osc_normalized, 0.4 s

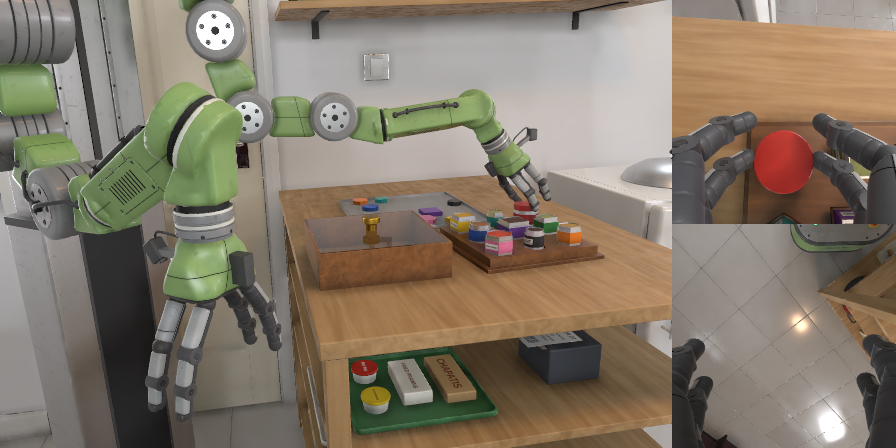R 451 -267 927, 0 0 -100, -1 100 0, 126, tips 18 -74 147, 18 74 147, -18 74 147, -18 -74 147. L 609 608 934, 43 38 -82, 66 -75 0, 45, tips 18 31 147, 18 -30 147, -18 -33 147, -18 33 147. Base. Camera 830 -648 1226, -49 83 -27, 87 50 -4

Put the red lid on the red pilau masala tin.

[0.001, 0.003, 0.000, 0.000, 0.000, 0.000, -1.00, 0.000, 0.000, 0.000, 0.000, 0.000, 0.000, 0.000, 0.000, 0.000, 0.000, 0.000, 0.000, 0.010, -0.013, -0.008, 0.002, 0.003, -0.391, 0.28, 0.000, 0.000, 0.000, 0.000, 0.000, 0.000, 0.000, 0.006, -0.006, 0.000, -0.007, 0.000, 0.000, 0.000, 0.000]
